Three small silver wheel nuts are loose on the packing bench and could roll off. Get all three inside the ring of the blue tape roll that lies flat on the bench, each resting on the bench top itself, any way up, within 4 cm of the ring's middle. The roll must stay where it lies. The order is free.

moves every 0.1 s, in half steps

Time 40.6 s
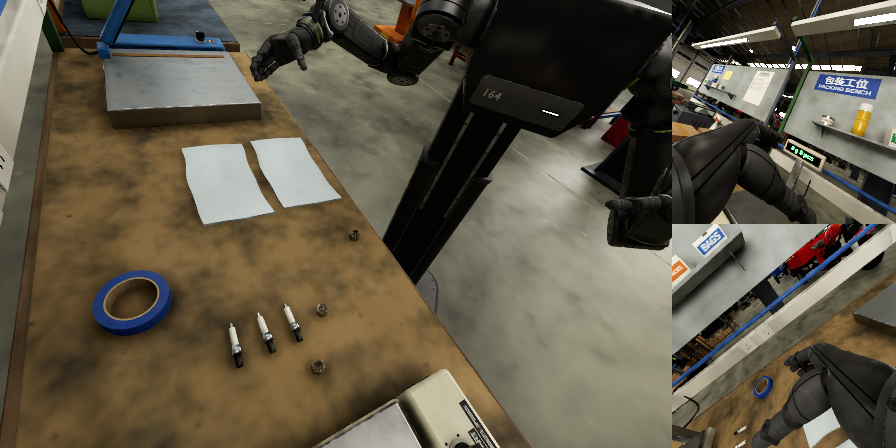C545 R483562413506530405403524502081t513490603i518589604m503590605r489590602l476588586e565572489 L595541308403518484492540591080t513510603i518411604m503411605r489410602l476412586e686590367

L502500501
R502504501 L502504501
R502514501e500514500 L502514501e500514500
R502530501e500532500 L500530500e498532499
R500546500e500548500 L500548500e500548500
R500560500e504556498 L500562500e501556505
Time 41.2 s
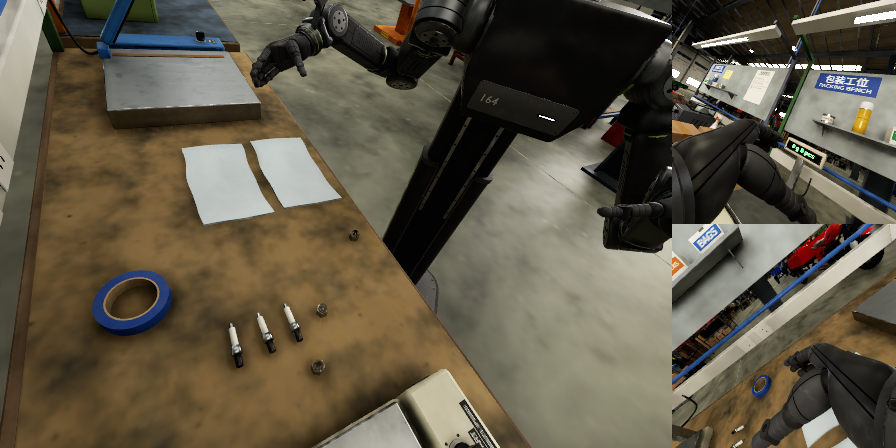C545 R483566414506530405403524502081t513490603i518589604m503590605r489590602l476588586e565576489 L595545308403518484492540591080t513510603i518411604m503411605r489410602l476412586e686594367

R500564500e505558496 L500564500e502558508
R502562501e504556498 L502562501e501556505
R502556501e501556498 L502556501e502556501
R502554501e499554502 L502552501e501556498
R500554500e500556500 L502554501e501556498
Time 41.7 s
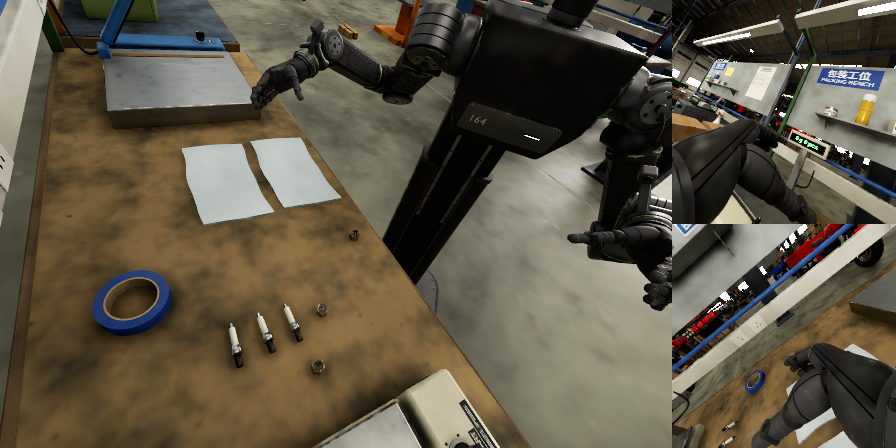C545 R483577414506530405403524502081t513490603i518589604m503590605r489590602l476588586e566588488 L595556308403518484492540591080t513510603i518411604m503411605r489410602l476412586e686605368

R500556500e500556500 L500554500e500556500
R500554500e500554500 L500554500e500554500
R502552501e500552500 L500552500e498554499
R502548501e499552502 L502550501e499554497
R502542501e495550504 L502542501e498552492
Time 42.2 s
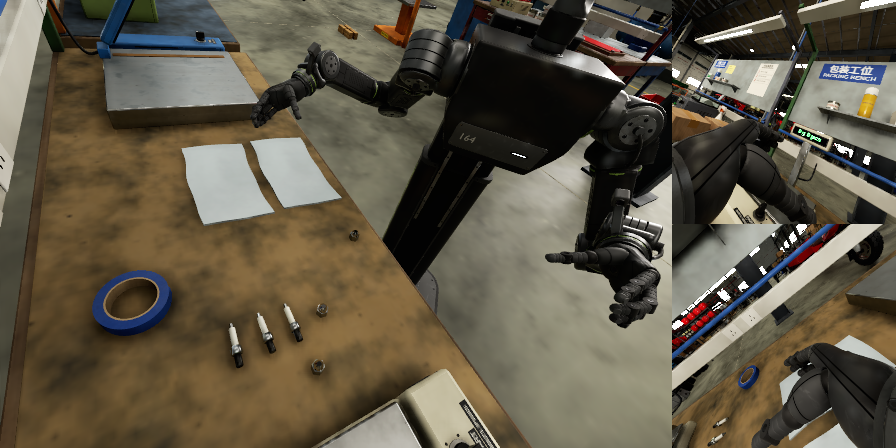C545 R483589414506530405403524502081t513490603i518589604m503590605r489590602l476588586e566599488 L595568308403518484492540591080t513510603i518411604m503411605r489410602l476412586e686617368

R500528500e494536506 L502528501e499538490
Re495520504
hold
hold
R502500501
Rm500499500
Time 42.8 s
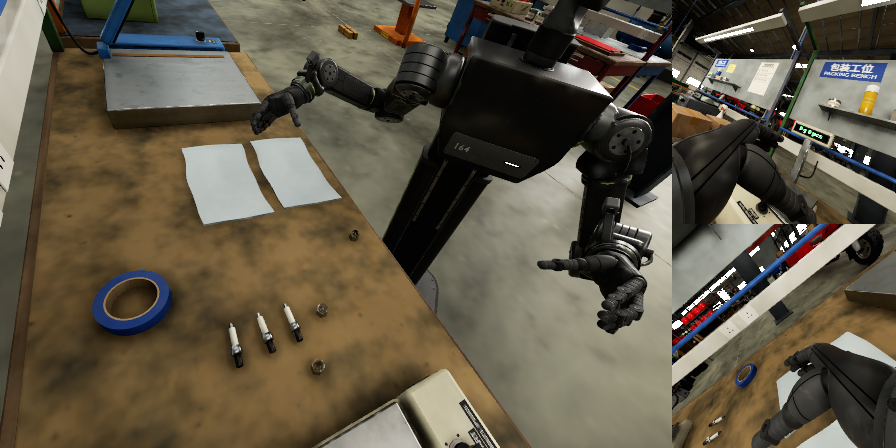C545 R483593413506530405403524502081t513490603i518589604m503590605r489590602l476588586e565603489 L595572308403518484492540591080t513510603i518411604m503411605r489410602l476412586e686621367

Ri498500500m500484499r500491501l500498501
Ri496500500m500463488r500464495l502480506
Ri496500500m501452468r502446473l505455497
Ri497500500m502463463r502455456l506448474
Rm502483472l504465460
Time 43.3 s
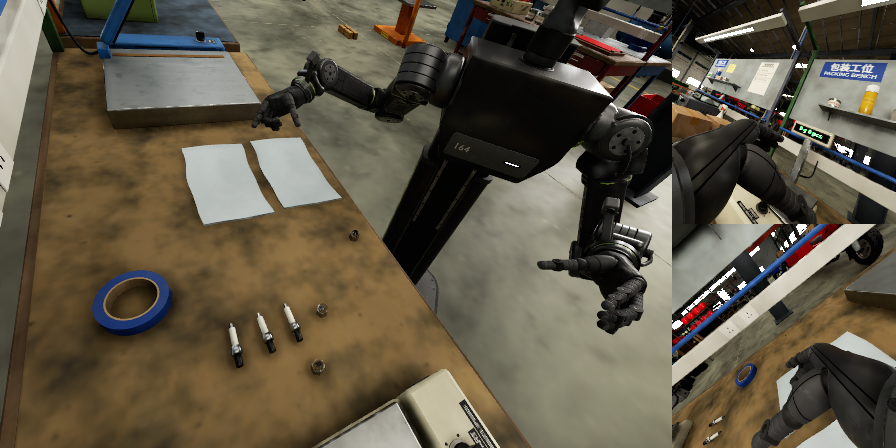C545 R483593414506530405403524502062t513490603i513589604m505539573r491534570l481536575e565603489 L595572308403518484492540591080t513510603i518411604m503411605r489410602l476412586e686621367

Rr501496480
Rm500498494l500499486
Rm500500496r500501495l500501495
R497502486502498501500t500506501i500495501
R490506463504494505500t500511501i500489501
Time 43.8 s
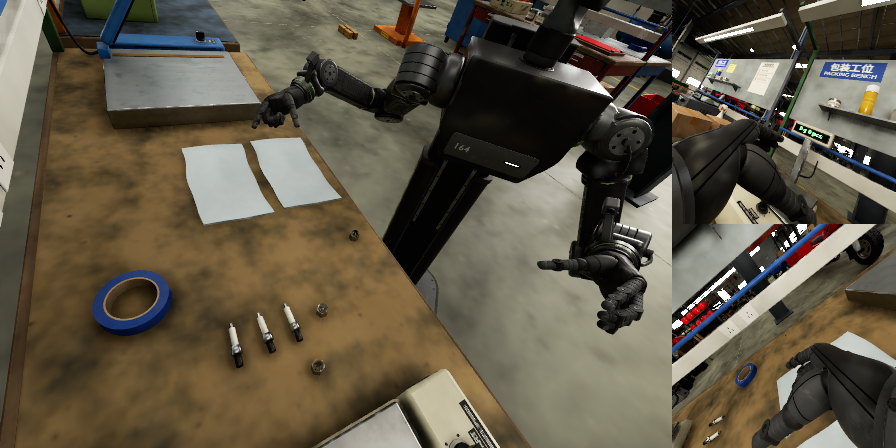C545 R483593413506530405403524502056t513492604i513586605m505537563r492534556l482533550e564603489 L595572308403518484492540591080t513510603i518411604m503411605r489410602l476412586e686621367

R481512430508488507500t500512501i500488501
R476516401512482512500t500513500i500487500
R472518380517476515500t500512500i500487500
R473520367522470518500t500513500i500487500
R479520361523468521500t500506500i500495500m500500499
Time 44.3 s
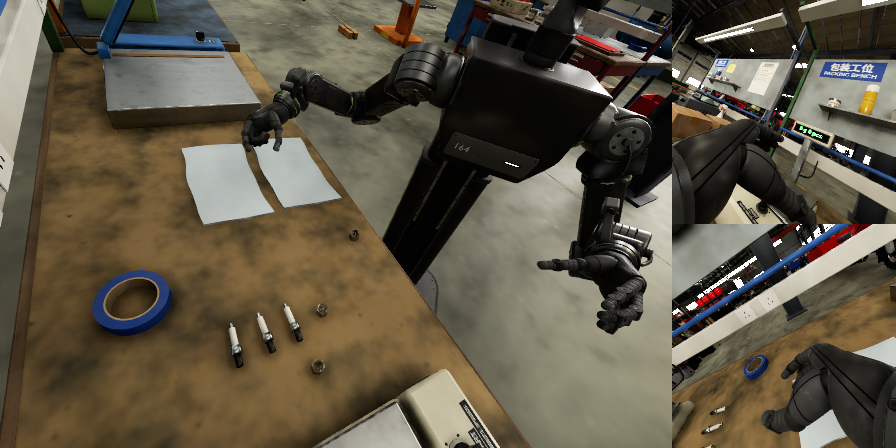C545 R478597391517540410402516488027t513512605i513565605m505537563r492534555l482533550e545607485 L595572308403518484492540591080t513510603i518411604m503411605r489410602l476412586e686621367

R484518360526464523500t501517498i501485498m500500498r500500498l500500499
R492516359526464523500t500502500i500497500m500499500r500499500l501500500
R498516363528464524500t500502500
R508516367525464524500i499504501m500500501r500500501l500500501
R518518370525462524500
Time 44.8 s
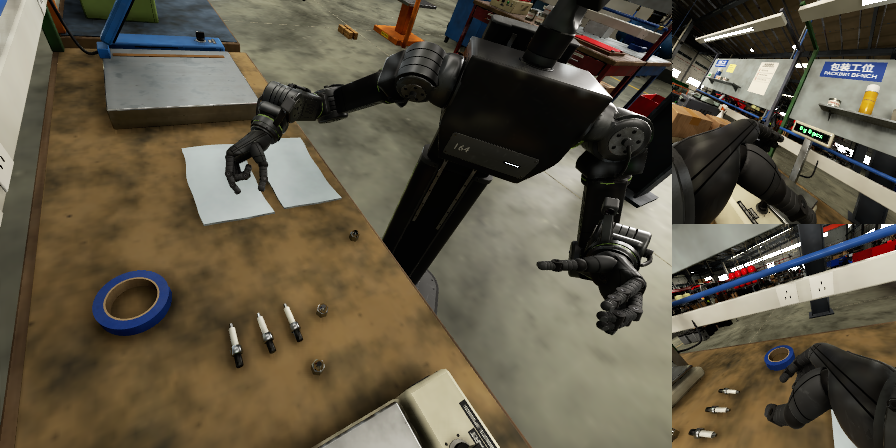C545 R478602363531559425406504465020t513517604i513562605m505536562r492533555l482533550e516603471 L595572308403518484492540591080t513510603i518411604m503411605r489410602l476412586e686621367

R530520373525462524500e384440418
R542522376525462524500
R560526382525464524500
R575532391525464524500
R591540408526464523500
